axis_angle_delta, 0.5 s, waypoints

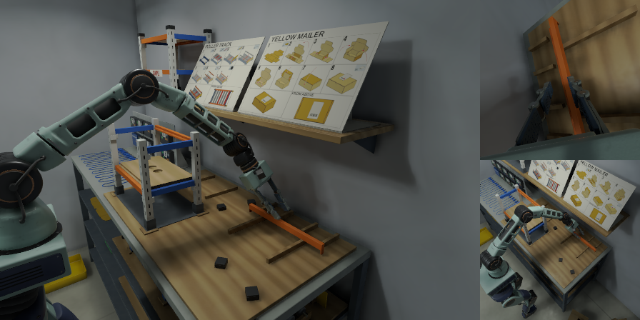R 737 -159 96, 38 -42 -82, -91 0 -42, 36. Base. Camera 70 -777 568, 59 75 -30, 79 -62 1

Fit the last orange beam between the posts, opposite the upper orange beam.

position: 0.8 0.1 -3.9; rotation: 0.01 1.00 -0.01 19.9
